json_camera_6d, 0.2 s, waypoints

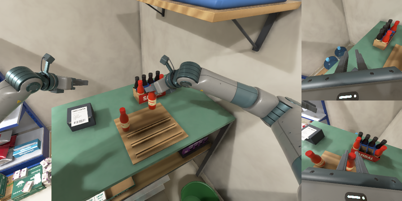R -4 -61 690, -51 10 86, 75 -45 50, 25. L -341 -91 691, 22 -11 97, 96 17 -20, 27. Base. Head -5 42. Camera 1462, 0 -74 -67
{"right": {"position": [-0.004, -0.061, 0.690], "rotation": [-0.432, -0.889, -0.150, 0.746, -0.446, 0.495], "gripper": 0.025}, "left": {"position": [-0.341, -0.091, 0.691], "rotation": [0.148, -0.979, -0.143, 0.964, 0.175, -0.202], "gripper": 0.027}, "base": [0.000, 0.000, 0.000], "head": [-0.080, 0.730]}

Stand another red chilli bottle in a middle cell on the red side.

{"right": {"position": [-0.004, -0.130, 0.708], "rotation": [-0.382, -0.916, -0.125, 0.801, -0.396, 0.450], "gripper": 0.000}, "left": {"position": [-0.341, -0.091, 0.691], "rotation": [0.154, -0.977, -0.144, 0.960, 0.183, -0.211], "gripper": 0.027}, "base": [0.000, 0.000, 0.000], "head": [-0.068, 0.723]}
